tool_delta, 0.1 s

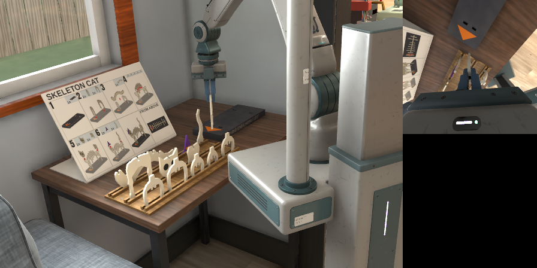R -2 499 1484, 0 100 -1, 100 0 -5, 6. Base. Camera 1430, -3 39 92, 100 7 0

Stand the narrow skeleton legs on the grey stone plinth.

R521501496500500481495 B500500500
